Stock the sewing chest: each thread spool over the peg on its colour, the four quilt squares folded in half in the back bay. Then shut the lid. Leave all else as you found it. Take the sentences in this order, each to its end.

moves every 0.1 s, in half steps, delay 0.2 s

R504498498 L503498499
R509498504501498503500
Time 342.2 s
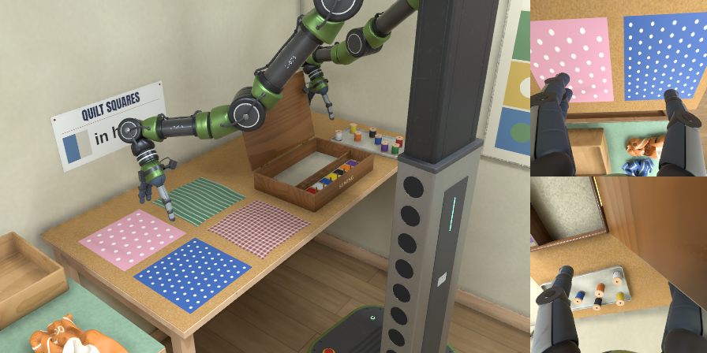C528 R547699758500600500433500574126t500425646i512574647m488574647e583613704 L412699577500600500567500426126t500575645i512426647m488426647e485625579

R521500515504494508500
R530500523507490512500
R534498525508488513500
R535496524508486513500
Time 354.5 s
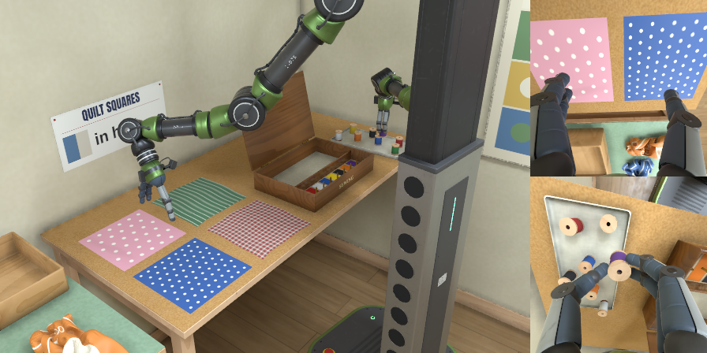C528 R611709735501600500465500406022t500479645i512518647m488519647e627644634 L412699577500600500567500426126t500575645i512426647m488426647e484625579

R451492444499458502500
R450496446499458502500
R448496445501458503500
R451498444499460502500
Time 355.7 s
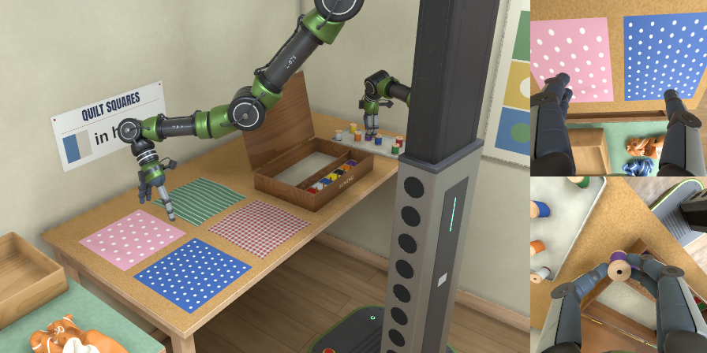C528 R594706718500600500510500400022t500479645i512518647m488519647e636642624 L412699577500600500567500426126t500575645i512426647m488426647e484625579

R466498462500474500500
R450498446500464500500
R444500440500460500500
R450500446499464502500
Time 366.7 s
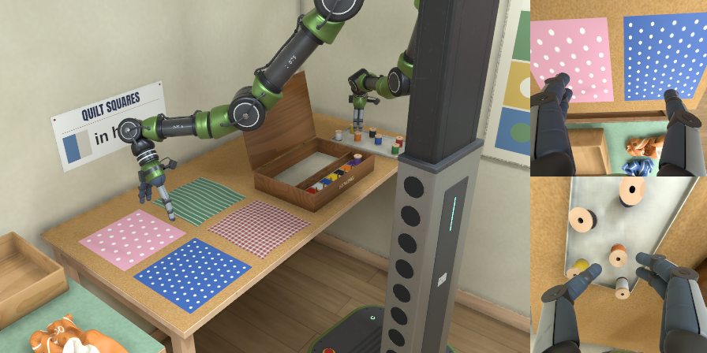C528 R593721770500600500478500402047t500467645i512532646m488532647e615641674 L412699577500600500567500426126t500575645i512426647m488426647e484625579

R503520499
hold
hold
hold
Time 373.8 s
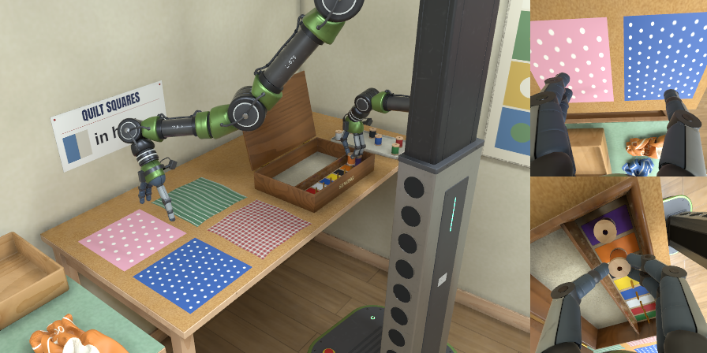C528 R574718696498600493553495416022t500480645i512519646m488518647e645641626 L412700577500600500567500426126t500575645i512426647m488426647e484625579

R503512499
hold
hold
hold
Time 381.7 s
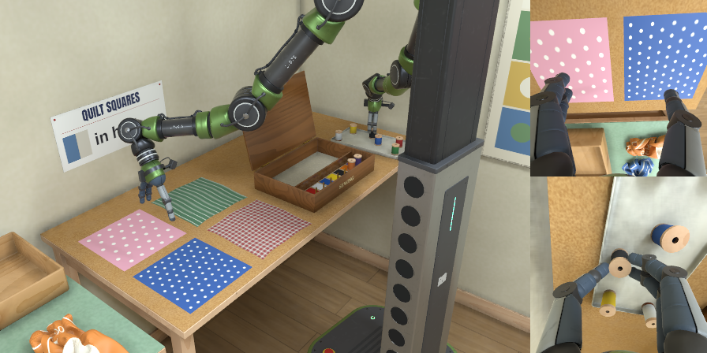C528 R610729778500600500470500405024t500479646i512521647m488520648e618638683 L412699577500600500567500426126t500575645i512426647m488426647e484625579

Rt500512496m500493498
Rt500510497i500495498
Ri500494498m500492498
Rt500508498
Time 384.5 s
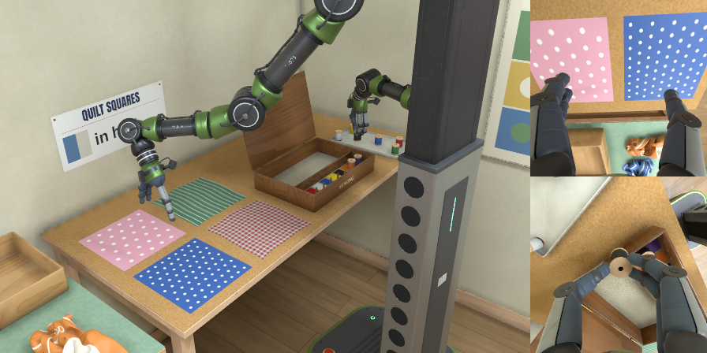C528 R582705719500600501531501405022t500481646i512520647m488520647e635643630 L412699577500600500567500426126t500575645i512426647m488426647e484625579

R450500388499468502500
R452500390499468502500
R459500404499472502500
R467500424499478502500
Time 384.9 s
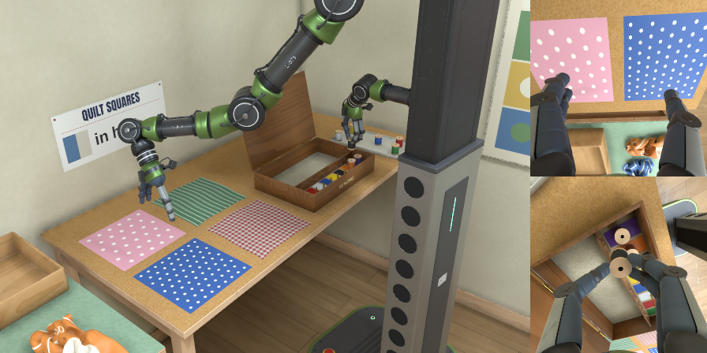C528 R573705701500600501548500412021t500481646i512520646m488520647e645641627 L412699577500600500567500426126t500575645i512426647m488426647e484625579

R480500452499486502500
Rt500509497i500493498m500491497
Rt500508497i500494498m500492497
R502498497
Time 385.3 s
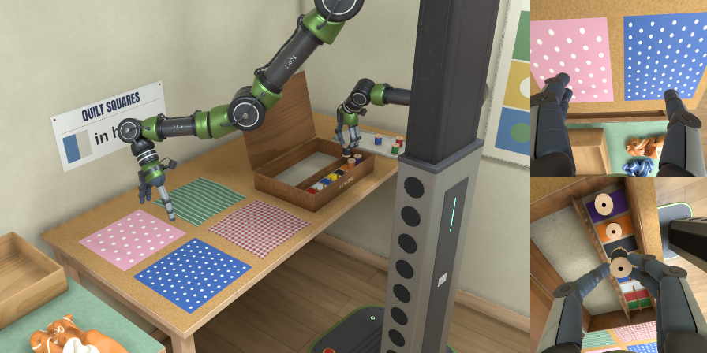C528 R567705688500600501560501420021t500481646i512520646m488520647e652639630 L412699577500600500567500426126t500575645i512426647m488426647e484625579

hold
Rm500492498
R503506499
R503518502497500501500
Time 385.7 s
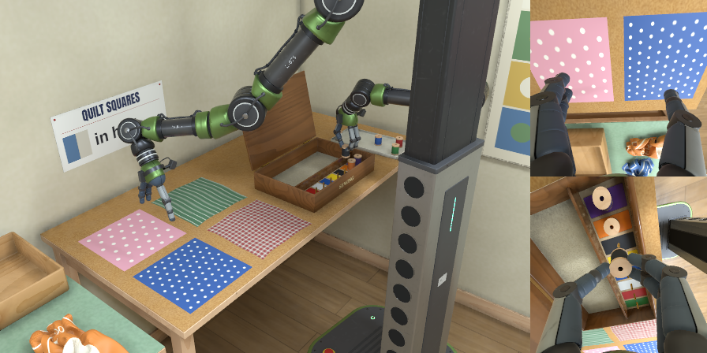C528 R567705686500600500561501420022t500481645i512520646m488520647e653639631 L412699577500600500567500426126t500575645i512426647m488426647e484625579

R502534504494500501500
R501550506494500501500
R501556506494500501500
R502552504494500501500
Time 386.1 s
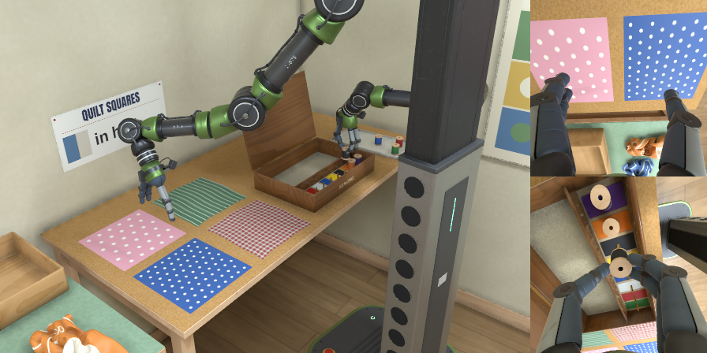C528 R567709687500600499561499420022t500481645i512520646m488520647e652639631 L412699577500600500567500426126t500575645i512426647m488426647e484625579

R503538502
hold
hold
hold
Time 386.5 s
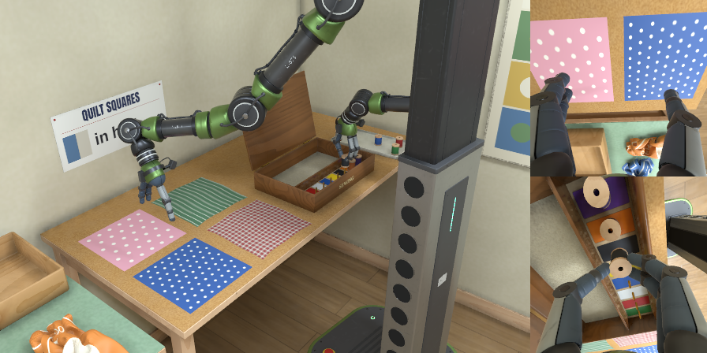C528 R567716687499600496561497420022t500481645i512520646m488520647e649640631 L412699577500600500567500426126t500575645i512426647m488426647e484625579

hold
R500502500
R500506500
R500508500
R503510499
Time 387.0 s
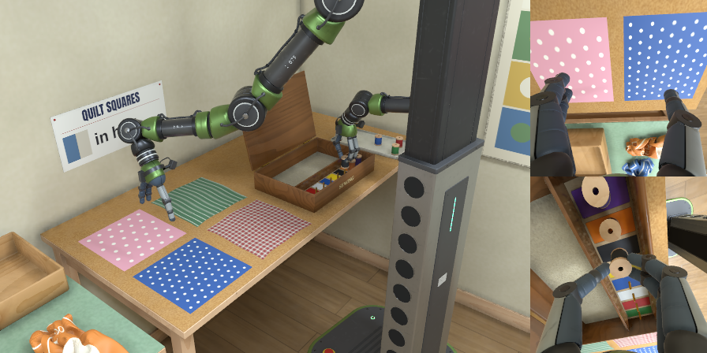C528 R567717687499600496561497420022t500481645i512520646m488520647e649640631 L412699577500600500567500426126t500575645i512426647m488426647e484625579

R503510499
R503510499
R503512499
R503510499
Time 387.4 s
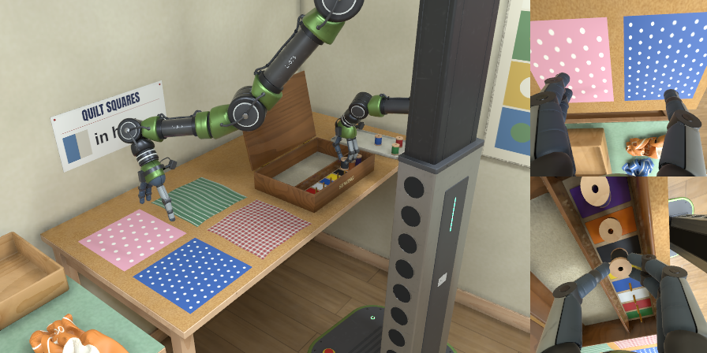C528 R566719687499600496561497420022t500481645i512520646m488520647e649641631 L412699577500600500567500426126t500575645i512426647m488426647e484625579

R503508499
hold
hold
hold
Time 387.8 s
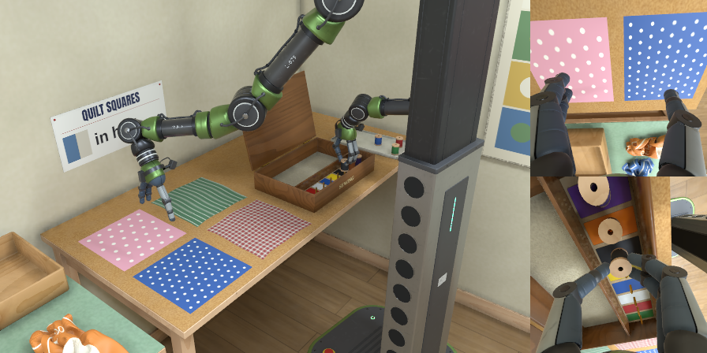C528 R566720687499600496561497420022t500481645i512520646m488520647e648641631 L412699577500600500567500426126t500575645i512426647m488426647e484625579

R503504499
R503510499
R503514499
R503514499
R502514501
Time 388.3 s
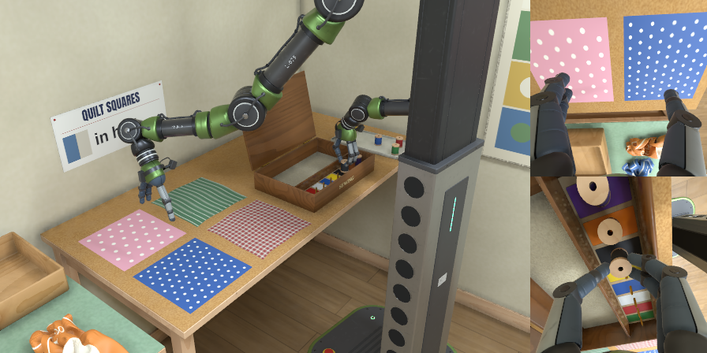C528 R566722687499600496561497420022t500481645i512520646m488520647e648641632 L412699577500600500567500426126t500575645i512426647m488426647e484625579

R502514501
hold
R503506499
hold
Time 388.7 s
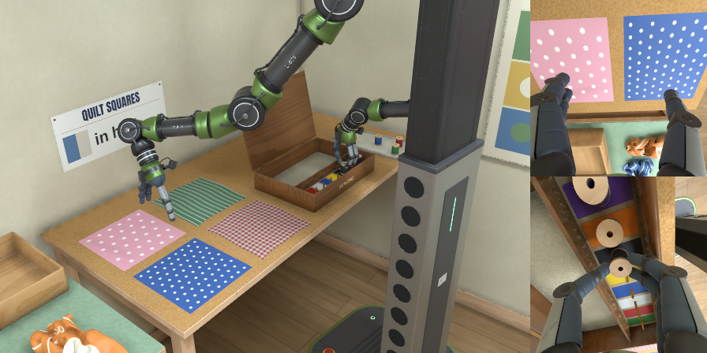C528 R566724687499600496561497420022t500481645i512520646m488520647e647641632 L412699577500600500567500426126t500575645i512426647m488426647e484625579

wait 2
Rt500504499i500497499m500496499
Rt500501500i500499500m500499500
Rt500498500i500501500m500501500
Rt500497500i500503500m500503500
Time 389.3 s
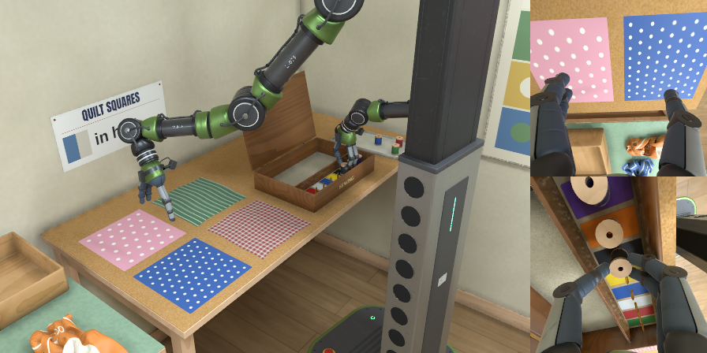C528 R566725687499600496561497420022t500481645i512521646m488520647e647641632 L412699577500600500567500426126t500575645i512426647m488426647e484625579

Rt500496500i500504500m500504500
Ri500504500m500504500
Rt500497500i500501500
hold
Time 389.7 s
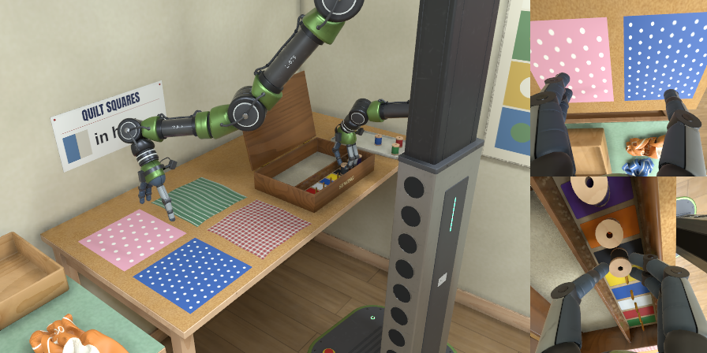C528 R566725687499600496561497420028t500478646i512523647m488523647e647641632 L412699577500600500567500426126t500575645i512426647m488426647e484625579

Rm500500499
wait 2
R503478499
R503456499
R503440502500502500500
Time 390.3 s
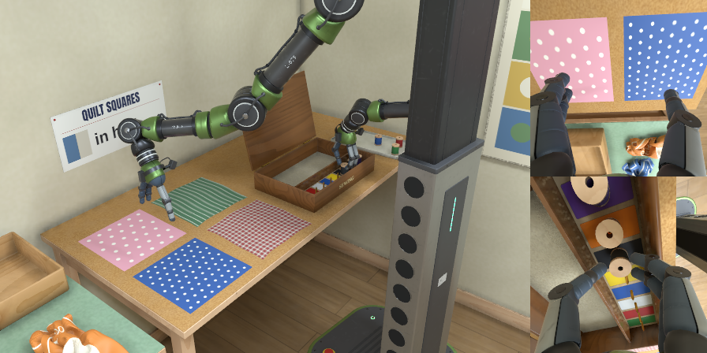C528 R566724687499600496561497420033t500475646i512524647m488525646e647641632 L412699577500600500567500426126t500575645i512426647m488426647e484625579

R504438505500506500500
R508450517500514500500
R511464534500520500500
R516476557501524498500
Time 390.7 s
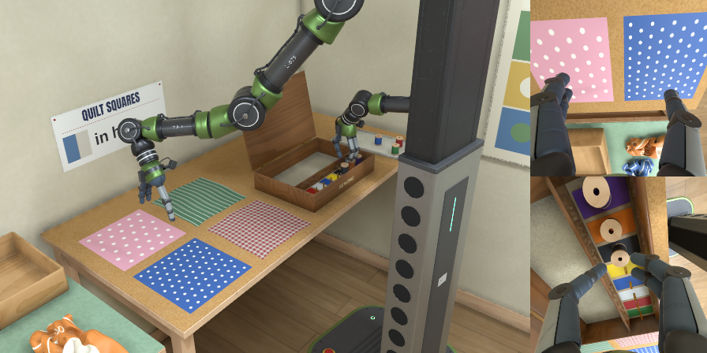C528 R567716688499600496559497419033t500475646i512524647m488525646e649640631 L412699577500600500567500426126t500575645i512426647m488426647e484625579

R520482577503526499500
R525486597503526499500
R528488611503528499500
R532490626504526498500
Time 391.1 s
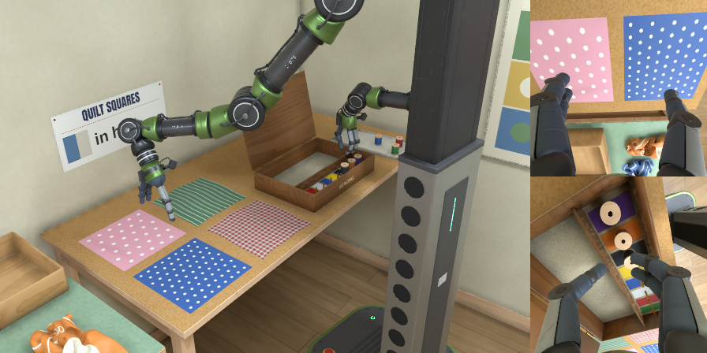C528 R569712697499600497548498412033t500475646i512524647m488525646e646641630 L412699577500600500567500426126t500575645i512426647m488426647e484625579

R535490636504526498500
R537492641504526498500
R537492644503528499500
R537494644503528499500
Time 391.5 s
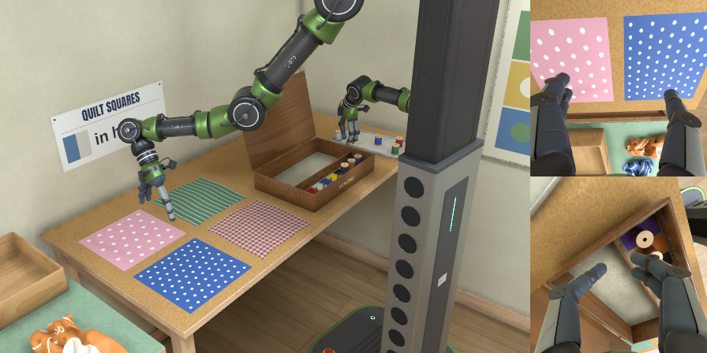C528 R573710717499600498535498406033t500475646i512524647m488525646e635644633 L412699577500600500567500426126t500575645i512426647m488426647e484625579

R538494640504526498500
R535496633504526498500
R532498624504526498500
R529502617503526499500
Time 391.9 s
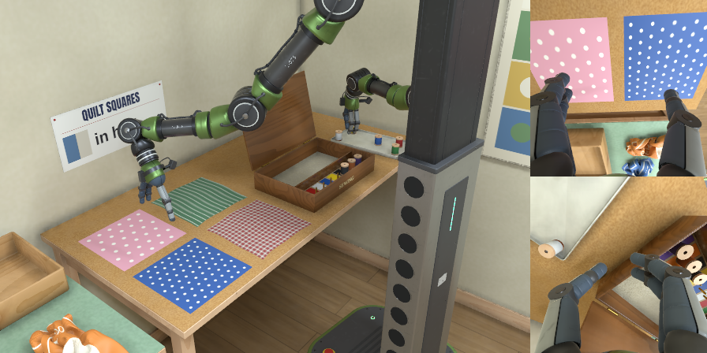C528 R579710740499600499520499402033t500475646i512524647m488525646e625645645 L412699577500600500567500426126t500575645i512426647m488426647e484625579

R530506612501526498500
R529510610500526500500
R529516607500526500500
R529522607501526498500
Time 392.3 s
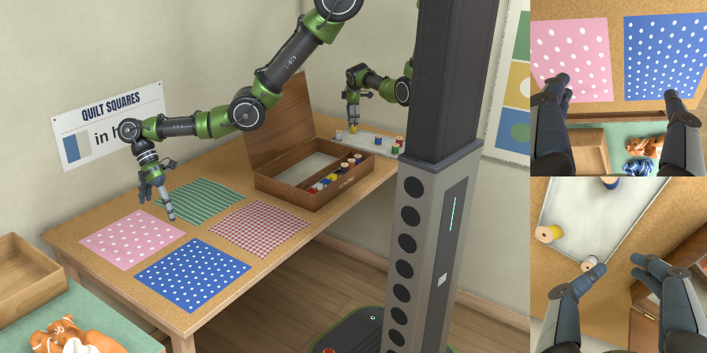C528 R583710759500600500506500400033t500475646i512524647m488525646e618644660 L412699577500600500567500426126t500575645i512426647m488426647e484625579

R529526607503526499500
R527530609503526499500
R528532604502526501500
R523528591500522500500
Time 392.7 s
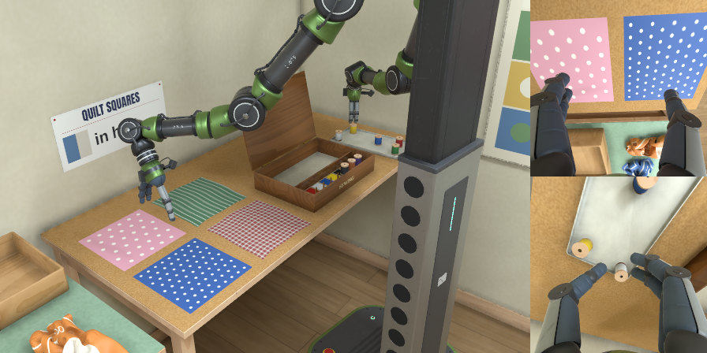C528 R587714776500600500491500400033t500475646i512524647m488525646e614640677 L412699577500600500567500426126t500575645i512426647m488426647e484625579

R520522570500516500500
R512514542501510498500
hold
R504500505
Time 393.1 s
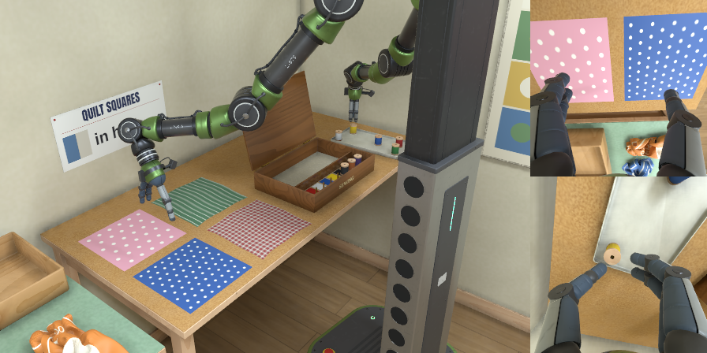C528 R590719791500600499480499402033t500475646i512524647m488525646e610630695 L412699577500600500567500426126t500575645i512426647m488426647e484625579

hold
hold
hold
hold
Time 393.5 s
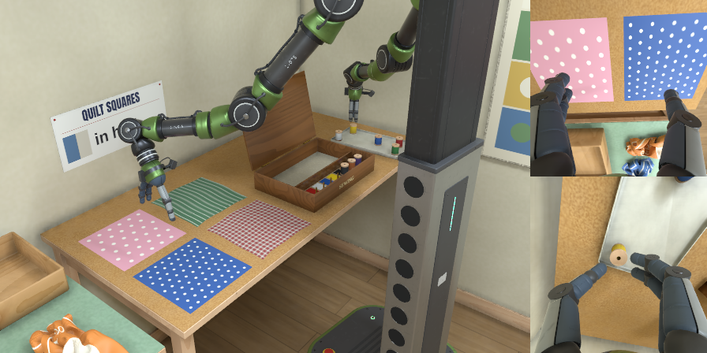C528 R591719792500600500478500402033t500475646i512524647m488525646e609628699 L412699577500600500567500426126t500575645i512426647m488426647e485625579

R501504498t500496500i500504500m500503500
R501510498t500494500i500505500m500505500
R503520499i500505500
R503528499
R503534499
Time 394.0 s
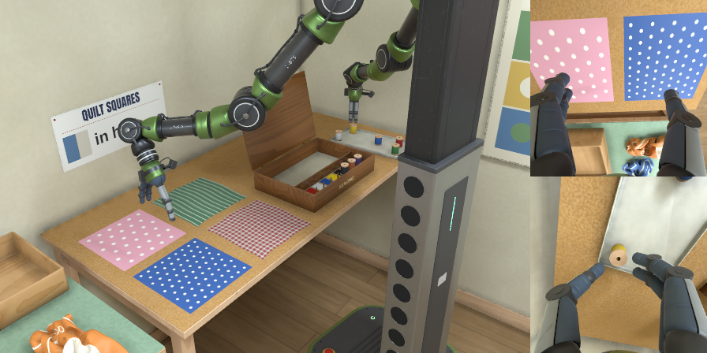C528 R591721792500600500478500402040t500470646i512528647m488528646e609627700 L412699577500600500567500426126t500575645i512426647m488426647e485625579

R503534499
R501528498
R502520497
R501510496
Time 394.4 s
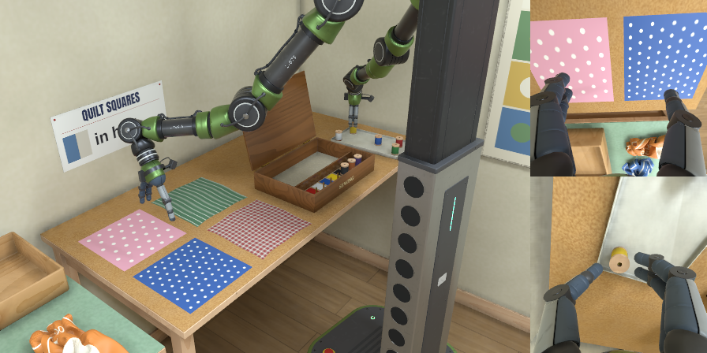C528 R591726793501600500478500402044t500469646i512530647m488530646e607623705 L412699577500600500567500426126t500575645i512426647m488426647e485625579

R502504494
hold
hold
hold
